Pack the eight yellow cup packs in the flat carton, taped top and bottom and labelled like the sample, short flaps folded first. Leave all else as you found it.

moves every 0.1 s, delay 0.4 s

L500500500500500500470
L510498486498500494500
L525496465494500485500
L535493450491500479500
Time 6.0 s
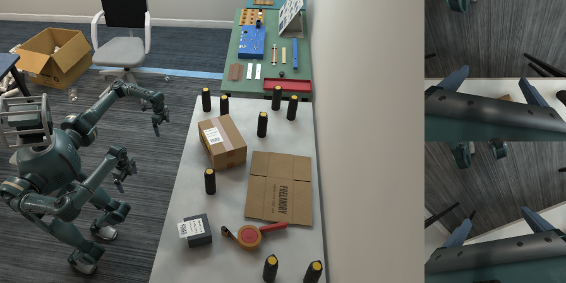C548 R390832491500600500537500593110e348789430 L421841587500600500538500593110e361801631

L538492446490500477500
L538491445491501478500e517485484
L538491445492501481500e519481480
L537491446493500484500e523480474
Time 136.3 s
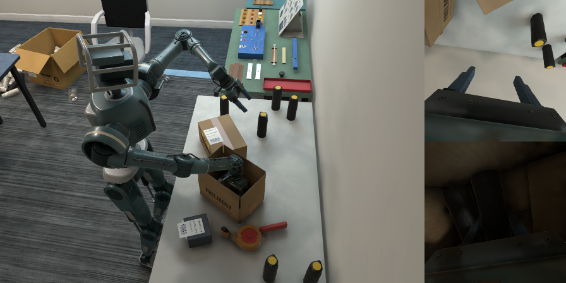C548 R518868488502596472430521568056e460778471 L535786568563575480531500595085e458736641

R500467508
R500455506
R500452501
R500450496500500500500e506462477
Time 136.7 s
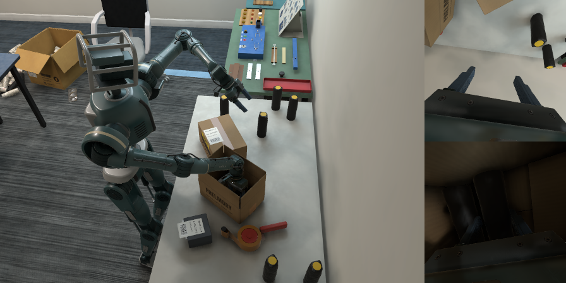C548 R518868487502596472430521568061e460777470 L535786569563575480531500595085e458736641

R500449495501500500509e504462478
R500448495502499498500e501464475
R501447497504499496500e498465474 Le500500500
R501448498505499495500e495466474
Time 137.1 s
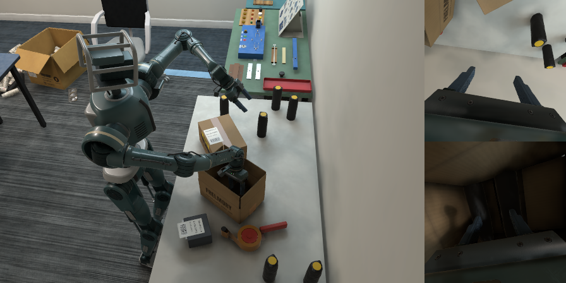C548 R518851489503596472430522568061e463766462 L535786569563575480531500595085e458736641

R501448500506498495500e492466475
R500449501507498494500
R501451501506498494500
R500469500504499496500
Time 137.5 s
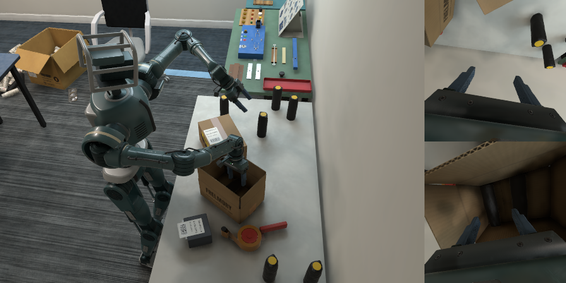C548 R518830488506597475430522568070e464750452 L535786569563575480531500595085e458736641

R500488500
hold
hold
hold
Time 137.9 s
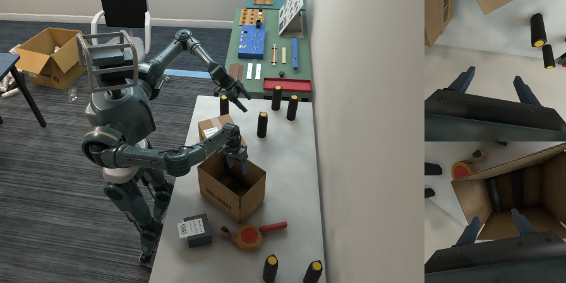C548 R518811488514598483430522568070e461738442 L535786569563575480531500595085e458736641

R500501500
hold
R500502500
hold
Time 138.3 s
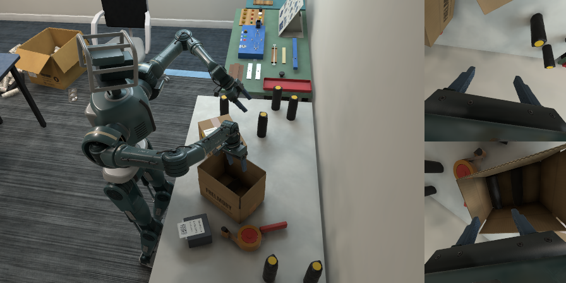C548 R518805488516598486430522568070e460736441 L535786569563575480531500595085e458736641

hold
hold
B500501500
B499503500
B499506501
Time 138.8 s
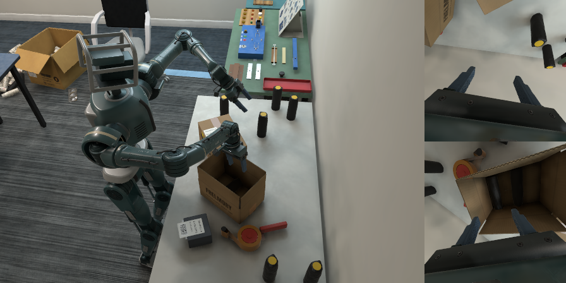C548 R518806488516598486430522568070e460737441 L535786569563575480531500595085e458736641

B499509501
B500512501
R501500500 B500516501
B500519501
B499522502
